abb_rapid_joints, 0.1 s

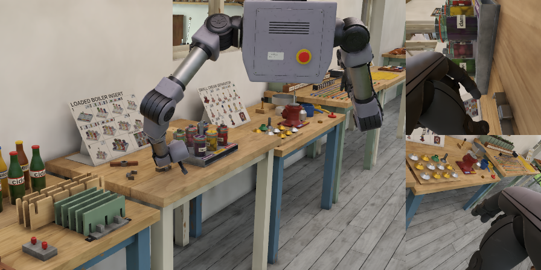R joints 14 19 127 17 -98 11, 496 -329 317, 6 0 -100, 100 0 6, 96, tips 15 -12 123, 26 105 124, 5 106 125, -16 106 122, -40 102 103. L joints -45 32 90 -120 -29 103, 259 431 50, 51 64 -57, -85 48 -22, 18, tips 15 -23 124, 22 -69 125, 5 -44 74, -11 -40 66, -27 -37 59. Torso joints 732. Base. Camera -1636 159 709, 96 6 -28, 7 -100 2
T_ROB_R: MoveAbsJ [14.1,19.1,126.5,17.3,-98.2,11.5], vmax, fine, tool0;
T_ROB_R: g_MoveTo 96.0;
T_ROB_R: Set_thumb [15.0,-12.1,123.1];
T_ROB_R: Set_index [25.9,105.4,124.4];
T_ROB_R: Set_middle [5.0,106.3,125.3];
T_ROB_R: Set_ring [-16.1,106.2,121.7];
T_ROB_R: Set_little [-39.7,102.0,103.2];
T_ROB_L: MoveAbsJ [-45.4,31.9,90.1,-120.3,-28.6,103.0], vmax, fine, tool0;
T_ROB_L: g_MoveTo 18.3;
T_ROB_L: Set_thumb [14.9,-23.1,124.2];
T_ROB_L: Set_index [22.5,-69.1,125.2];
T_ROB_L: Set_middle [5.0,-43.7,74.1];
T_ROB_L: Set_ring [-11.3,-40.0,65.8];
T_ROB_L: Set_little [-27.0,-37.5,59.4];
Set_torso [732.0];
Set_base [0.0,0.0,0.0];

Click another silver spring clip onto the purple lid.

T_ROB_R: Set_thumb [15.0,-12.0,123.1];
T_ROB_L: MoveAbsJ [-46.3,34.1,89.8,-124.0,-27.5,105.7], vmax, fine, tool0;
T_ROB_L: g_MoveTo 17.9;
T_ROB_L: Set_thumb [15.3,-23.6,124.3];
T_ROB_L: Set_index [22.6,-69.2,125.2];
T_ROB_L: Set_middle [5.0,-43.8,73.9];
T_ROB_L: Set_ring [-11.3,-40.2,65.8];
T_ROB_L: Set_little [-27.1,-37.6,59.3];
Set_base [0.1,-0.1,0.0];
